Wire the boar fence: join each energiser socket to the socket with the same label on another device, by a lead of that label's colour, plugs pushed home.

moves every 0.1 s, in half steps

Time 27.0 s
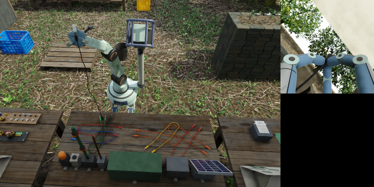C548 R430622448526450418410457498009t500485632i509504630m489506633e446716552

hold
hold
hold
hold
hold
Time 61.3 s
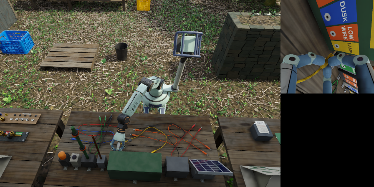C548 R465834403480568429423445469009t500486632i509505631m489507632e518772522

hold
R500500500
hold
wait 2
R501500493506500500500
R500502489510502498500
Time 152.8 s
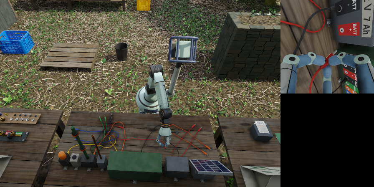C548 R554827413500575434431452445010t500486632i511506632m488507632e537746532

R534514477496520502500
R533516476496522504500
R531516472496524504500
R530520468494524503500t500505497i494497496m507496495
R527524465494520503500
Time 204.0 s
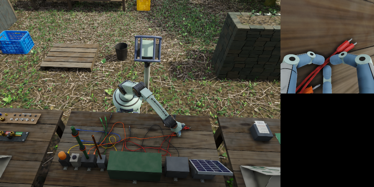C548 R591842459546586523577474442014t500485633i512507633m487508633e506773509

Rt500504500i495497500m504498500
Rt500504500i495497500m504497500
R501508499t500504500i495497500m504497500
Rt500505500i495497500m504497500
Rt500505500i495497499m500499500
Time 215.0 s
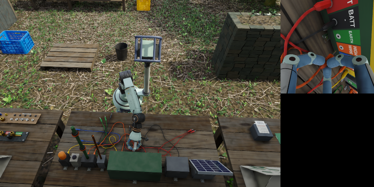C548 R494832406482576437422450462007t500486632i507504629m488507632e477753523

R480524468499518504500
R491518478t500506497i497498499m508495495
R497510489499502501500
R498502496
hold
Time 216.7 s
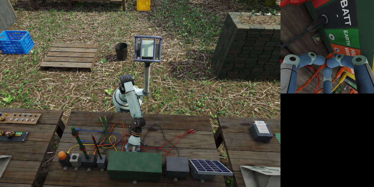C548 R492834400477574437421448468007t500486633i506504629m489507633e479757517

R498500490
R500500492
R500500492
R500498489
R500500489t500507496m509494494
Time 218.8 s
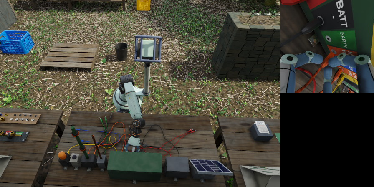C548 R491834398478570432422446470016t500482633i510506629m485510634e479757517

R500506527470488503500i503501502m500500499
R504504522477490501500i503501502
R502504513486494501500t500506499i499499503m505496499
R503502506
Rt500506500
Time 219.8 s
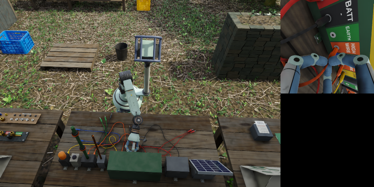C548 R492834403483556419424440474003t500492633i510506632m493505633e477753522

R500500489t500501499i499500500m501498499
R498500485t500507495i492496495m508495493
R496500480t500512492i487492491m514492488
R496502475t500515490i485491487m518490484
R498502473t500513492i488492490m516490487
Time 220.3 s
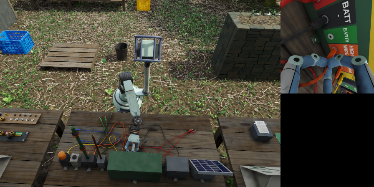C548 R492834400483556419424440474000t500493631i506504630m494504631e477754521

R498500476t500511494i490493492m514491489
R498500476t500511494i490493491m515490489
R496502478t500512494i489493491
Rt500513493i489493490m516490488
Ri488493490m517490487
hold
R496502480t500511494i490494491m515491489
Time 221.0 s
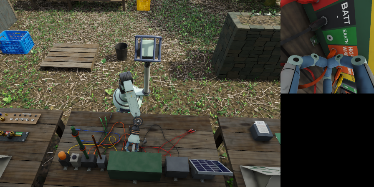C548 R492834399483556419424440474000t500493630i506504629m494504630e478754520

R497502486t500504498i497498497m506496495
R497502492t500495502i505503502m496502501
R498500496t500492502i508505503m492504502
R500496500t500489503i511506504m489506503
R503492503t500490503m490506503
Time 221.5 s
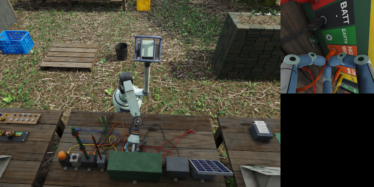C548 R492834399483556419424440474012t500485632i512507632m488507632e477754521

R503488508501498501500t500491501i508504501m492505501
R503482514503494500500t500496500i504503500m496503500
R501482520507490498500
R497484521510488498500i501501500
R495486520511484500500
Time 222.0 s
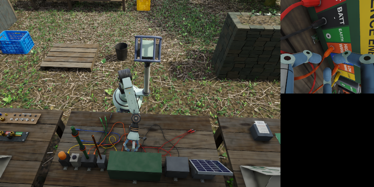C548 R492830403488560421426441467028t500478633i519511633m481511633e475751526

R495488517511482500500
R494490516511484500500
R493492513511484500500
R493494510508486500500
R495494509508486500500
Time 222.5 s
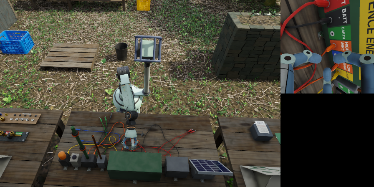C548 R490827407500567426432445451028t500478633i519511633m481511633e472748531

R496496510510486501500
R496496510510486501500
R493494510510484501500
R492492514511482502500
R489492517516476504500
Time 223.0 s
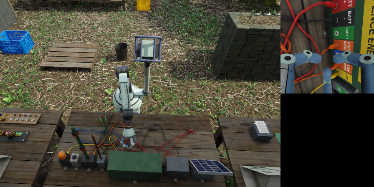C548 R489826410508573432440449439028t500478633i519511633m481511633e471747532

R487490523519470504500
R483490528521464506500
R480488533523458510500
R476490538523454510500
R472490542522454512500
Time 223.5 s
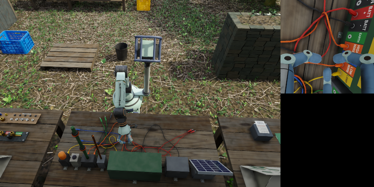C548 R484823419522586454471461413028t500478633i519511633m481511633e468747532

R469492545519452515500
R468492547518452516500
R464494548516452515500
R461498551513450515500
R460500553511448515500
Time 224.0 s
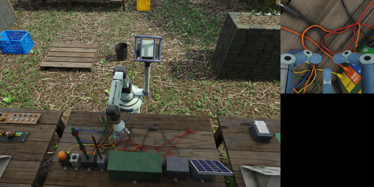C548 R474822433525594478518473405028t500478633i519511633m481511633e466747532

R461500554509448514500
R460502555507448510500
R457504555505448507500
R457506555504448504500
R461506554506448503500
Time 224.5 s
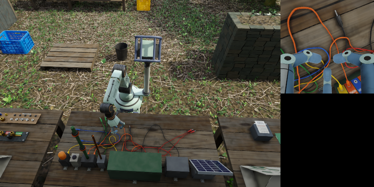C548 R463822448525597495562480424028t500478633i519511633m481511633e465746535

R461508554506446500500
R461510551506446497500
R464512548507448495500
R465516547510448495500
R468516544511448494500
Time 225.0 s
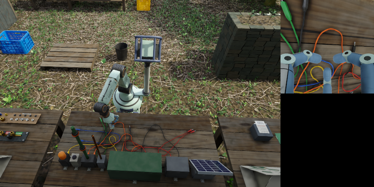C548 R452825462526596513590481462028t500478633i519511633m481511633e463746534

R470518541512450492500
R477514531511462494500
R489506515507480498500
hold
R501500499500500500500
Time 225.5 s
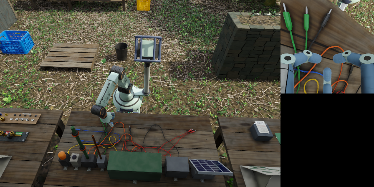C548 R447827469524593527597479487028t500478633i519511633m481511633e461748531

hold
R500500500
R496504507504490498500
R488514522511470497500
R483520528515458495500
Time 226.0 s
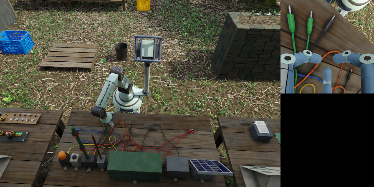C548 R445829472521591535597477500028t500478633i519511633m481511633e460749529

R484522529515456495500
R488522527514462497500
R491524524511470500500
R494524521510478501500
R498522517506488500500
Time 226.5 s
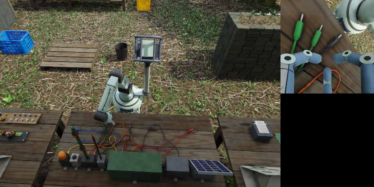C548 R442835479511586550593474525028t500478633i519511633m481511633e460751525

R499516510503494500500
hold
hold
R500500500
hold
R500500508t500501499i499499499m501499499
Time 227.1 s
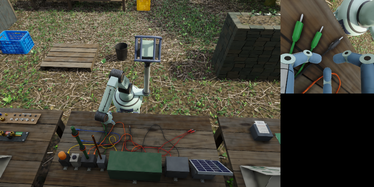C548 R442837480510586551593474526028t500478633i519511633m481511633e460751525

R501502525500498500500t500503499i496497498m504497498
R500504541499496501500t500501500i499499500m501499500
R502510548499494501500t500503499i497498498m503498498
R503514541499494501500t500502501i499499501m502499501
R501518525500496500500t500501499i498499499m502499499
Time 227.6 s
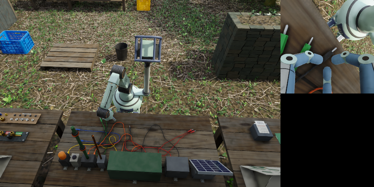C548 R442839490507586550592475530021t500481632i516509631m484509631e462747532

R499520513t500501501i499500502m501500502
R499518504t500501499i498499499m502499499
R500518500t500502500i495497498m505497498
R500520500t500503499i492495495m508496495
R499518499t500502500i493496496m507496496
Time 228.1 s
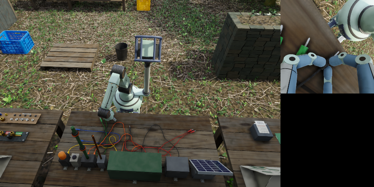C548 R442843491506587550592476531011t500488628i510506629m487510631e463747533

R499518499t500501501m507494496
Ri497499500
R500512500
Rt500503499i497499501m506493496
hold
R500508500
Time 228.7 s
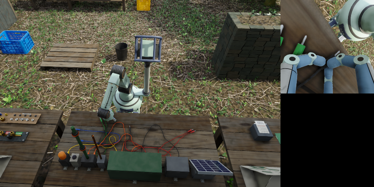C548 R442843491506587550592476531008t500487630i508504626m489509631e462747532

R500498500
R500488500
R500478500i500500502m505495496
R500472500t500503499i502501503m503496497
R500466500
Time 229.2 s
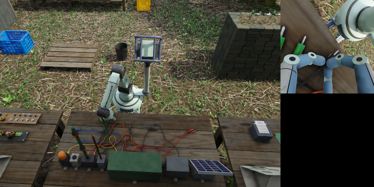C548 R442839491507586550592475530007t500487631i507504627m489509632e463747534

R500464500t500503498
R500468500i501500501
R500478500
R500490500
Ri499500499m504497497
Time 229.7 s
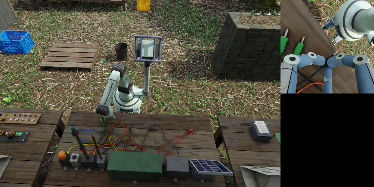C548 R442832491507586550592475530009t500487632i508504629m489509632e464746536

hold
hold
hold
hold
hold
hold
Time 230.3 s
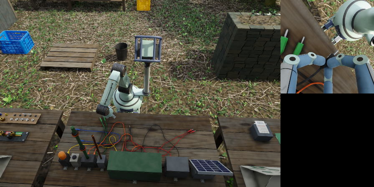C548 R442832491507586551592474530008t500487632i508504628m489509632e463746536

R500482497499508501500i499499500m504496497
R498464493496518502500i498498499m505496496
R495458490493530502500t500505497i497498499m506495496
R495462487490540502500
R497462483490548505500
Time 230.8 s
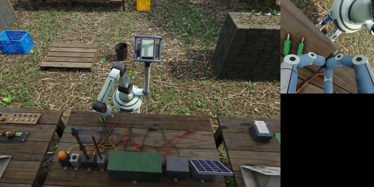C548 R441824489516589544597477511007t500487632i506503627m489509632e464744539

R498462479493550505500
R495462473494552503500i500500501
R495462470497554500500
R495462470500554497500
R493462466503554494500
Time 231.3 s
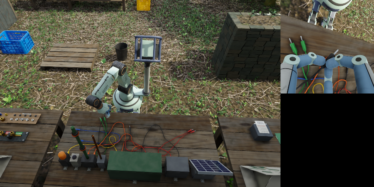C548 R441814481532591528591479464006t500487632i505503626m490509633e462744539

R493462463507552490500
R493464463508550486500i501500502m505494495
R493466463506548481500t500506496i500499501m506493494
R493468463505548477500t500507496i499499501m507492494
R493470466505546472500t500507495i498498500m508492493
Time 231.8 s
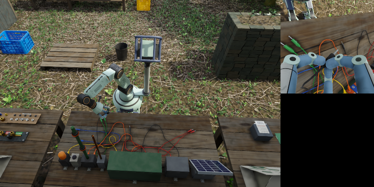C548 R440804471554583514561472426006t500487632i505503626m490509633e456747534

R493470466503544470500
R492472468500542467500m508492492
R493474469497542465500t500507495i500499501m507492493
R493476472494540462500i499499500m508492492
R495476473491538462500
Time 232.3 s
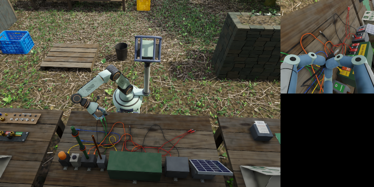C548 R439796462576565491521462410006t500487632i505502627m490509633e450749532

R496478475489538462500m508491492
R496480475484538464500i500499502m507492493
R498480476482536464500t500505496i502500503m505493494
R498480476482536464500
R498478476479534467500
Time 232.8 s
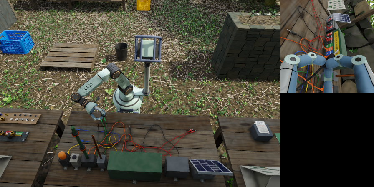C548 R439789453584529453470452417006t500487632i505502626m489508633e451747536

R498474473476534467500t500506496
R496460463479528475500i502501503
R494446456485520484500
R496442461493510490500m506493494
R499444472t500507495i501500502m507492493
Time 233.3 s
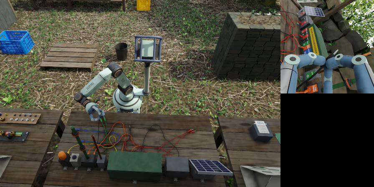C548 R438776443575504434444450434006t500487632i506503627m489508633e454746538

R499456483t500506496i501500503m506493494
R500470494i502500503
R499484499
R500496500
hold
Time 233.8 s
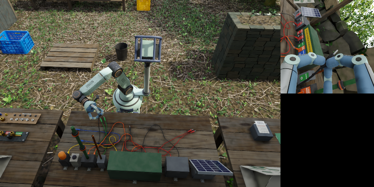C548 R438769440574504433443451434007t500487632i507503628m489508633e455746538

hold
hold
R500480500
R500458500
R501436501
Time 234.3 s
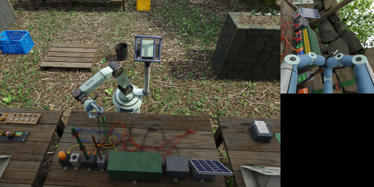C548 R438763440574504433443451434007t500487632i507503628m489508633e455745539

R501420501
R502410504
R500406506
R502404507499502499500t500506495i500500502
R502406507499504499500t500507495i499500501m507492493
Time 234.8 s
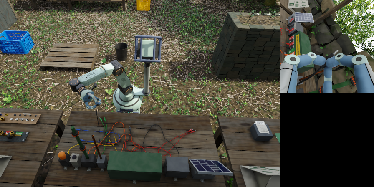C548 R438738442574504433443451434007t500487632i507503628m489508633e457744541

R503408508499508499500t500508494i498499500m508492492
R503410508499514499500i497499500
R503412508497518500500
R502412510497518500500
R503414511499514499500
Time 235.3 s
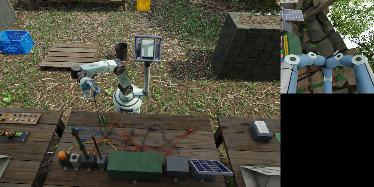C548 R438714444564504424435450443007t500487632i507502628m489508633e459743544

R502416510499512499500
R502418510499512499500
R502418510497512497500
R503420511491516495500
R503420511486518492500
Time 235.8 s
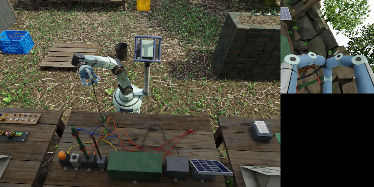C548 R438692446554500416427450453007t500487632i507502628m489508633e458743544

R506422511480516489500
R503424508477514487500
R500424508477512487500
R500424508477510490500
R502424507480514492500i499500501m509492491
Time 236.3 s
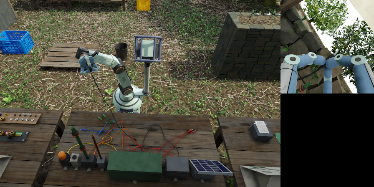C548 R438670449542478412417451472006t500487632i505502627m489508633e460742545

R503424506481518494500
R504430504480516492500
R503438503478512491500
R500448503477508492500t499509493i501500502
R499456501479506494500
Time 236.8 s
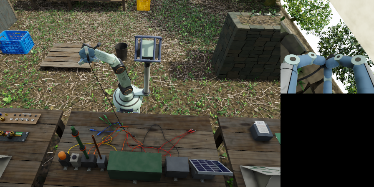C548 R438652450530459414412454491006t500487632i505502627m489508633e460743545

R500466500483504495500
R500476500486502495500
R500484500490502496500
R500488500494500497500
R500494500497500500500
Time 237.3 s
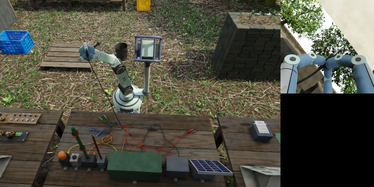C548 R438647450527450417410457496006t500487632i505502627m489508633e460743544

hold
hold
hold
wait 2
R500498500
R501492501t499509493i501500503e499494501
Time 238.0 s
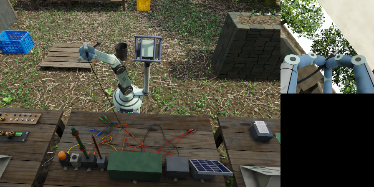C548 R438647450527450417410457497006t500487632i505502627m489508633e460743544

R500480503e497482503
R500464503e493468505
R499452504e485462502
R499442504e470464494
R500444503e474464495
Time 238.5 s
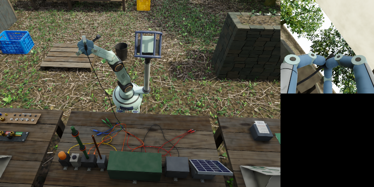C548 R438638451527450417410457497006t500487632i506502627m489508633e456735544

R499456499499500499500e493456505
R500460500e499456507
R500460500e496458504
R497462497e497456506
R499462499e499456507
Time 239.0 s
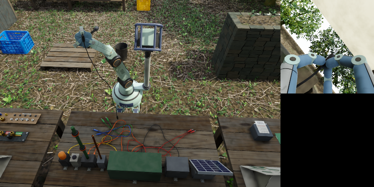C548 R438624450527450418410457497006t500487632i506502627m489508633e454724545

R501464499t499507494i503501504m508492492e499458504
R500464497t500506495i505501505m506493494e497460503
R498466496e499460504
R498472496i504501504e509456511
R500484497i501500502e516462515
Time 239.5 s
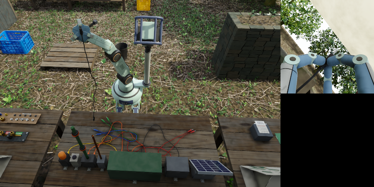C548 R438615450527450418410457497009t500487632i509503630m489508633e454713547

Ri499500500e510480510
R501500501501500501500
hold
hold
hold
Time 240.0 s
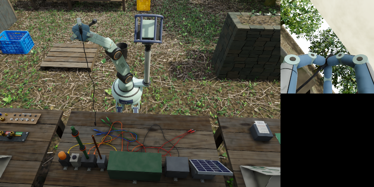C548 R438614449527450417410456497009t500487632i509504630m489508633e456710548

Rt500506496i498499499m506494494
R500500500
hold
hold
hold
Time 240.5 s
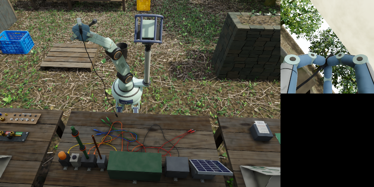C548 R438614449527450418410456497009t500487632i509504630m489508633e456710548

Ri497499498m506494495
hold
hold
hold
hold
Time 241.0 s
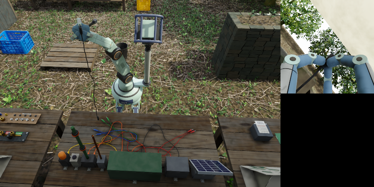C548 R438614449527450418410456497007t500487632i508503628m489508633e456710548

hold
hold
hold
hold
hold
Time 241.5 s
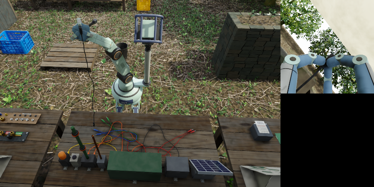C548 R438614449527450418410456497007t500487632i507503628m489508633e456710548

hold
hold
hold
hold
Rt500505496m506495495
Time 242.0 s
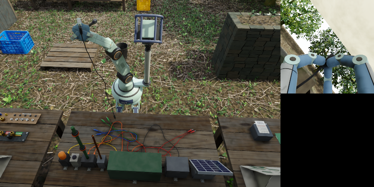C548 R438614449527450418410456497007t500487632i507503628m489508633e456710548

hold
hold
hold
hold
hold
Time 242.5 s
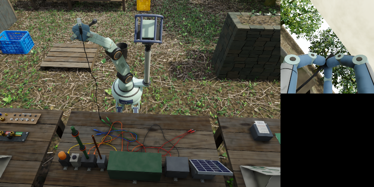C548 R438614450527450418410456497007t500487632i507503628m489508633e456710548

hold
hold
hold
hold
hold
